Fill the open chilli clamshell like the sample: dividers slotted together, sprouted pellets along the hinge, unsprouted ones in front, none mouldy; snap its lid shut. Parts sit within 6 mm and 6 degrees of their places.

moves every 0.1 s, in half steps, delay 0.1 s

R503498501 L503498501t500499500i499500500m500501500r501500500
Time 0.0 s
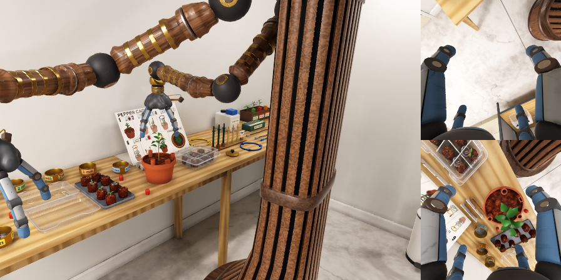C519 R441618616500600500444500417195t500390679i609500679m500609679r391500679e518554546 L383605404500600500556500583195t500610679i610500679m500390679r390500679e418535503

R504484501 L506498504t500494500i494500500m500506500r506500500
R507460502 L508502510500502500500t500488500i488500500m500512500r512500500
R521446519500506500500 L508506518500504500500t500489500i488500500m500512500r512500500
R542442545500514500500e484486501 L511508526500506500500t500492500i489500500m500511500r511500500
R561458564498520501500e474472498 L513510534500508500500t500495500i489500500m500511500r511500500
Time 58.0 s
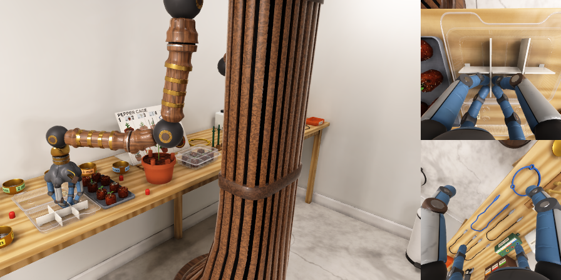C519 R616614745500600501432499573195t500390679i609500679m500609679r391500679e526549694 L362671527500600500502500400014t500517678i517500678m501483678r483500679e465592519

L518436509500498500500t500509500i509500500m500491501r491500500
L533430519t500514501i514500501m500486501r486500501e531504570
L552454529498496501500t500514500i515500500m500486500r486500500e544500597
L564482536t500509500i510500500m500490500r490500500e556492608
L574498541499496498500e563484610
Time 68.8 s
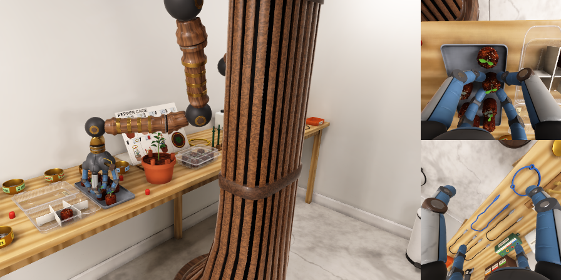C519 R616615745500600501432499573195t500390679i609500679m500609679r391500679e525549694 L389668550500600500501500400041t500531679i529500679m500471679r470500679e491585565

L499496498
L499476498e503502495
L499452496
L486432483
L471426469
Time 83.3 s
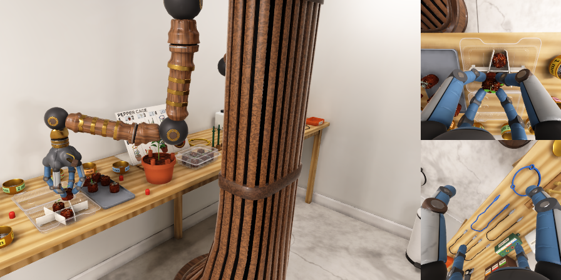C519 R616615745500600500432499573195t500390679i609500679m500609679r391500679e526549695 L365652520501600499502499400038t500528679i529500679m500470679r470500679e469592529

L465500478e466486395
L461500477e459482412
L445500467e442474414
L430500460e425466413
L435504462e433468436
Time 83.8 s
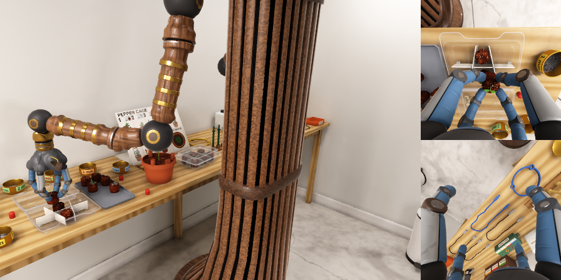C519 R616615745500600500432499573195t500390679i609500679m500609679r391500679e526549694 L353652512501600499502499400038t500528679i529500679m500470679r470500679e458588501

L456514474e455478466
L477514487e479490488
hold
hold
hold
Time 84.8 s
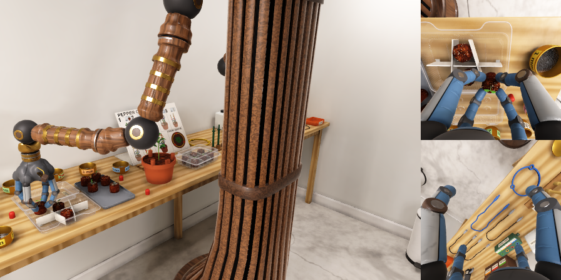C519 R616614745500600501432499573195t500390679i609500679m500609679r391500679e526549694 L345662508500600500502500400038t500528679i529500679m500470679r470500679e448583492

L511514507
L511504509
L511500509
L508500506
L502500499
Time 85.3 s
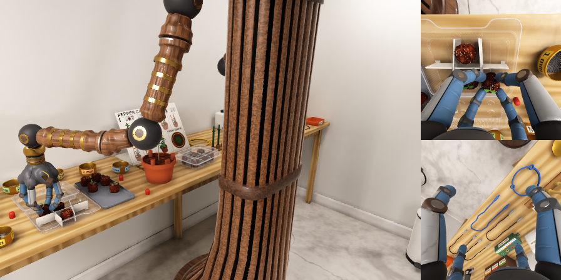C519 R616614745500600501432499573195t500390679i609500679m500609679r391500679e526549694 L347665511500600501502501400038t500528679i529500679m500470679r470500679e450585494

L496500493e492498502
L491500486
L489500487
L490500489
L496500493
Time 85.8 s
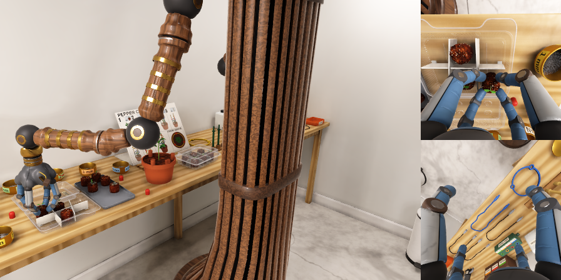C519 R616614745500600501432499573195t500390679i609500679m500609679r391500679e526549694 L345665509500600500502500400038t500528679i529500679m500470679r470500679e448584494

L501498496
hold
hold
hold
hold
L502506499
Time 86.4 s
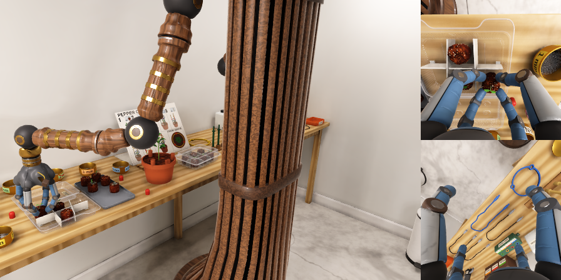C519 R616614745500600501432499573195t500390679i609500679m500609679r391500679e526549694 L345665508500600500502500400038t500528679i529500679m500470679r470500679e447584493

L502510499
L502512499
L502510499t500497499m499506498r504499499
L502506499t500499499i498500499m500502499r501500499
Lt500501500i501500500m500499500r499500500
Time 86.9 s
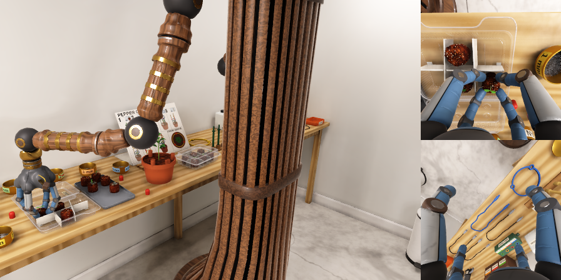C519 R616614745500600501432499573195t500390679i609500679m500609679r391500679e526549694 L345668508500600500502500400038t500528679i529500679m500470680r470500679e447583493

Lt500501500i502500500m500499500r499500500
Lt500502500i502500500m500498500r498500500
Lt500502500i502500500m500498500r498500500
Lt500502500
Lr500499500
Lt500501500m500499499
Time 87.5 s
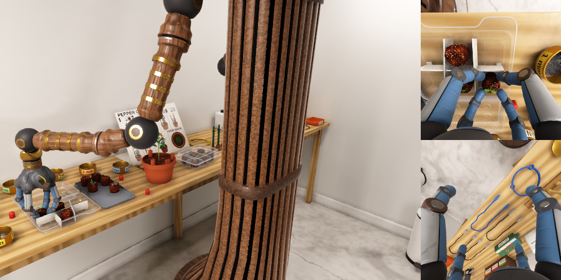C519 R616614745500600501432499573195t500390679i609500679m500609679r391500679e526549694 L345668508500600500502500400045t500532679i532500679m500467679r467500679e447584493

Lm500500499
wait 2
L502476499
L504452507t500502500i503500500m500498500r498500500
L509444533e506506513
L515450565t500502500e504510526
L521470590e504510532
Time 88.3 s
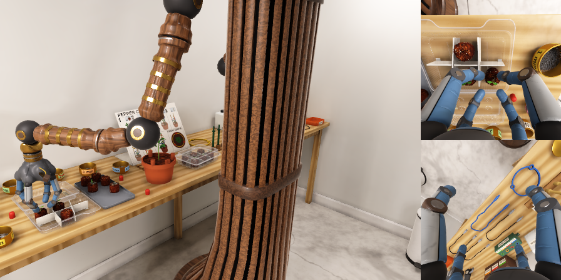C519 R616614745500600501432499573195t500390679i609500679m500609679r391500679e526549694 L346660511499600501502501400048t500534679i534500679m500466679r466500679e449584494

L525490601e503510535
L526500605e499508536
L523500604e496506533
L525500603500500500500e493504532
L525500601e488502527
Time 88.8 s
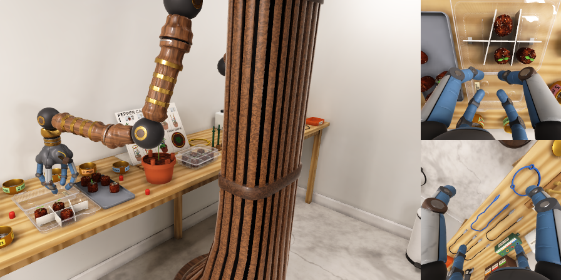C519 R616614745500600501432499573195t500390679i609500679m500609679r391500679e526549694 L352656539500600500502500400050t500535679i535500679m500465679r466500679e450587504

L525500601
L523500604e466492505
L523500602e451484493
L522500594e446480495
L518498574e451482497
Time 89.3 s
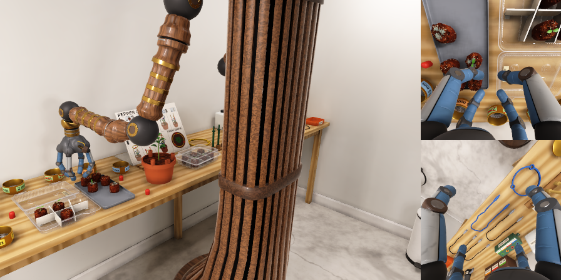C519 R616615745500600500432499573195t500390679i609500679m500609679r391500679e526549694 L358656568500600499502499400050t500535679i535500679m500465679r466500679e444586508

L512498549e458484495
L506498523e473488496
hold
hold
hold
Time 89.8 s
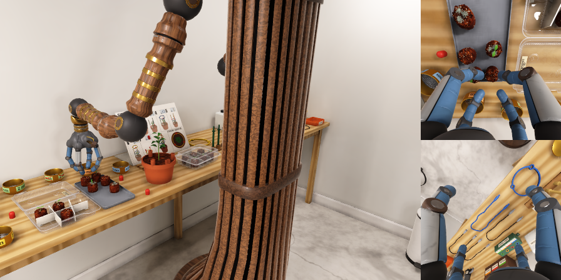C519 R616614745500600501432499573195t500390679i609500679m500609679r391500679e526549694 L361656580500600499502499400050t500535679i535500679m500465679r466500679e435583507

hold
hold
L501500496
hold
hold
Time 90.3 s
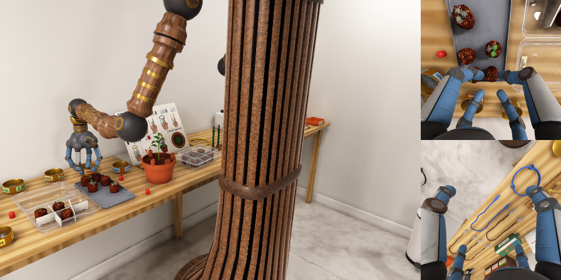C519 R616614745500600501432499573195t500390679i609500679m500609679r391500679e526549694 L361656580500600500502500400050t500535679i535500679m500465679r466500679e436583507

hold
L499514496500496500500
L498532494500494500500
L500538494500494500500
L501536496500494500500
L501530496
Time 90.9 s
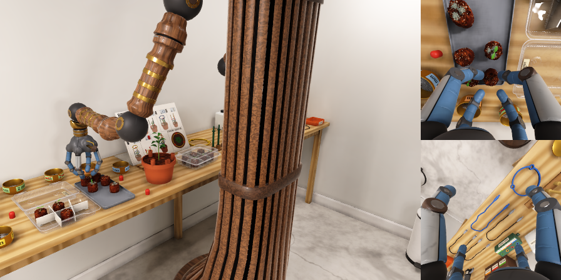C519 R616614745500600501432499573195t500390679i609500679m500609679r391500679e526549694 L361662579500600500506500400050t500535679i535500679m500465679r466500679e436583507

L501524497t500497500i497500500m500503500r503500500
L501516497t500495500i495500500m500505500r505500500
L502508499t500495500m500505500
Lt500495500i495500500m500505500r505500500
Lt500499500i495500500m500501500r505500500
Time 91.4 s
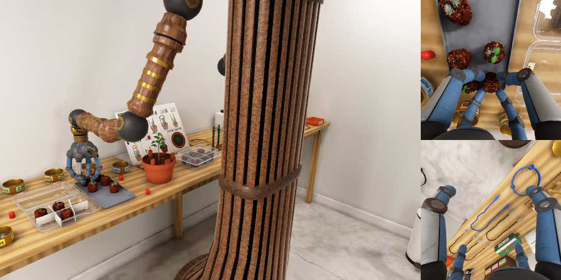C519 R616614745500600501432499573195t500390679i609500679m500609679r391500679e526549694 L361668579500600500507500400042t500531679i531500679m500469679r469500679e436583508

Li495500500r500501500
L501500497t500496498i496500498m500505498r504500498
Lt500494497i494500496m500508496r507500496
Lt500495498i496500497m500506497r506500497
L501496497m500505498
L501478497e501502502
L501456496e501500497
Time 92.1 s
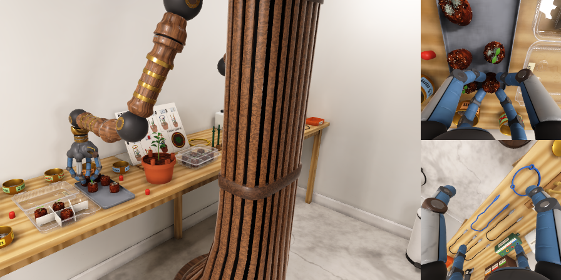C519 R616614745500600501432499573195t500390679i609500679m500609679r391500679e526549694 L361667579500600500507500400039t500529679i529500679m500470679r471500679e436583508

L499434484e500498487
L500424466e503498478
L499448437500502500500i495500498m499506498e518500471
L498478410m499507498r506500498e531502465
L496494398t500495498r507500497e534504462
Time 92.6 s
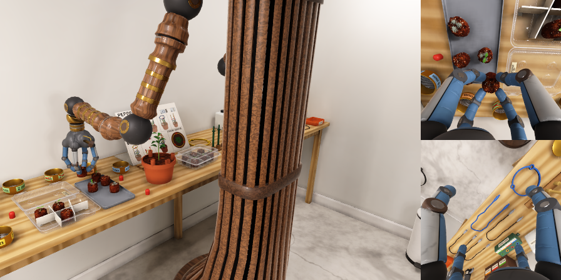C519 R616614745500600501432499573195t500390679i609500679m500609679r391500679e526549694 L360652570499600500506500400039t500529679i529500679m500470679r471499679e440584504

L496500396499502498500i494500498e530502463
L496500396
L496500398499502498500
L498500398
L498500398500502500500
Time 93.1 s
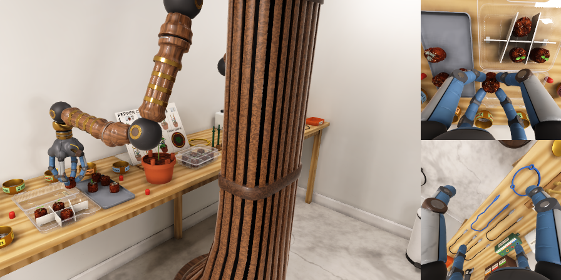C519 R616614745500600501432499573195t500390679i609500679m500609679r391500679e526549694 L359652542500600500505501400039t500529679i529500679m500470679r471499679e450584493

L498500398
L496498398499502498500e515488462
L496498398
L497500400498502501500
L498500402498502501500
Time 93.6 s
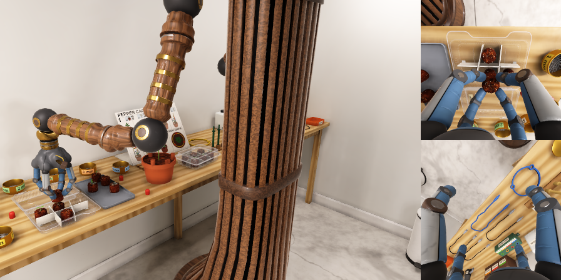C519 R616614745500600501432499573195t500390679i609500679m500609679r391500679e526549694 L358652514500600500503500400039t500529679i529500679m500470679r471499679e456581481

L499500408
L499508433
L500516460
L499512485
L501502496
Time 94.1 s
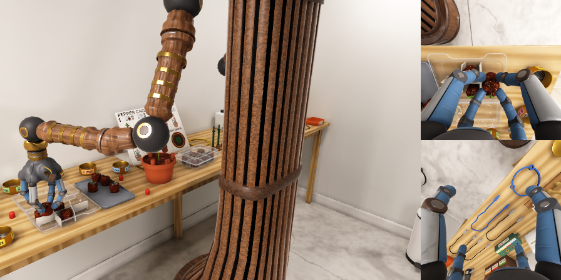C519 R616614745500600501432499573195t500390679i609500679m500609679r391500679e526549694 L357654496500600500502500400039t500529679i529500679m500470679r471499679e459578472

hold
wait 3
L502500499
hold
hold
L502498499
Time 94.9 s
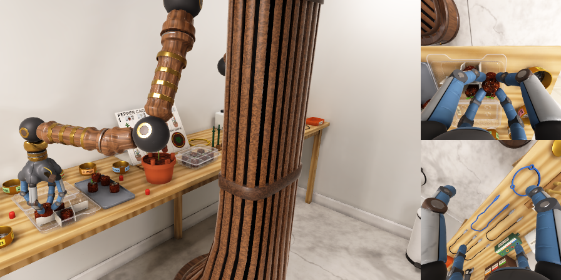C519 R616614745500600501432499573195t500390679i609500679m500609679r391500679e526549694 L357655496500600500502500400039t500529679i529500679m500470679r471499679e459578472

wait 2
L502522499
L502544499
L502546499e497508516
L502538499e499508515
L501532502m499508496
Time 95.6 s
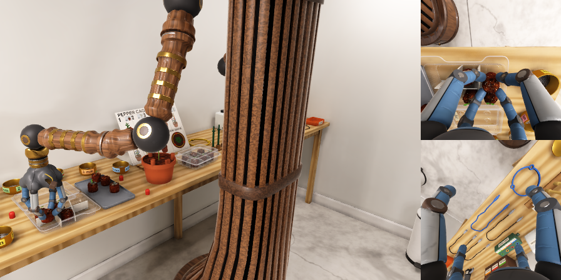C519 R616614745500600501432499573195t500390679i609500679m500609679r391500679e526549694 L357662496500600500502500400039t500529679i529500679m500470679r471499679e458579474

L502526499t500497499i496500498m500506497r505500498
L501514497t500499499i499500499m500502499r502500499
Lt500501500i501500500m500499500r499500500
Lt500501500i501500500m500498500r499500500
Lt500502500i502500500m500498500r498500500
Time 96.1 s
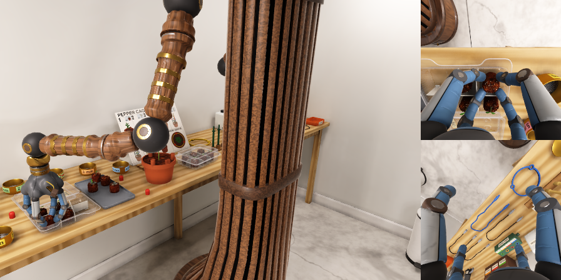C519 R616614745500600501432499573195t500390679i609500679m500609679r391500679e526549694 L357668496500600500502500400041t500530679i530500679m500470679r470500679e458579476

Lt500502500i502500500m500498500r498500500
Li502500500m500498500
hold
hold
hold
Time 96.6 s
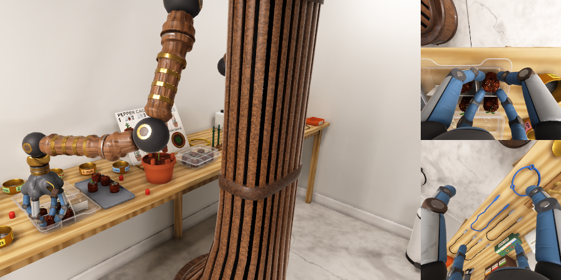C519 R616614745500600501432499573195t500390679i609500679m500609679r391500679e526549694 L357668496500600500502500400046t500532679i532500679m500467679r468500679e458579476

hold
hold
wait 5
L502476499m500501500
L502454506t500502500i502500500m500499500r498500500
L506446532
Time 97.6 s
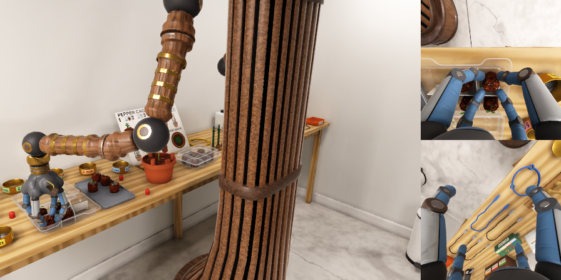C519 R616614745500600501432499573195t500390679i609500679m500609679r391500679e526549694 L357666496500600500502500400046t500532679i532500679m500467679r467500679e458579475

L510452562502496499500
L513470586502494499500m500499500e498518539
L513488599500494500500
L513498605500494500500
L514500603499494498500
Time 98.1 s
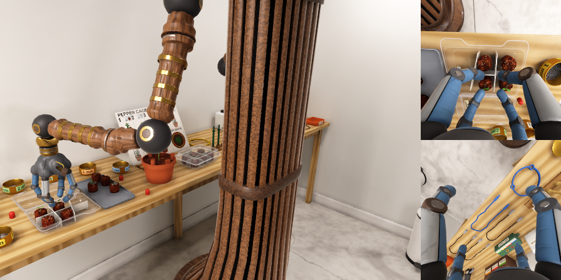C519 R616614745500600501432499573195t500390679i609500679m500609679r391500679e526549694 L360656514499600500506500400049t500534679i534500679m500466679r466500679e459582481

L514500603500494500500
L516500600502494499500
L516500600502494499500
L514498601500492500500e488514561
L514498601500492500500e488512561
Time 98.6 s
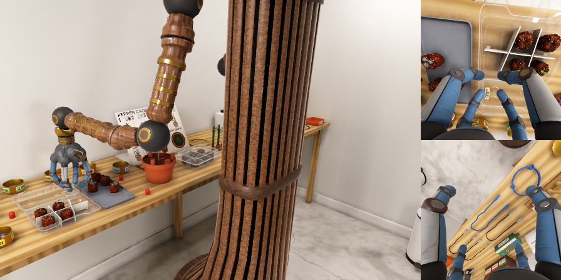C519 R616614745500600501432499573195t500390679i609500679m500609679r391500679e526549694 L364656543500600500512500401049t500534679i534500679m500465679r466500679e456586495

L514500603500494500500
L514500601501494502500e466498530
L514500601503494501500e442486502
L513498597503494501500e429478496
L513498591503494501500e425474503
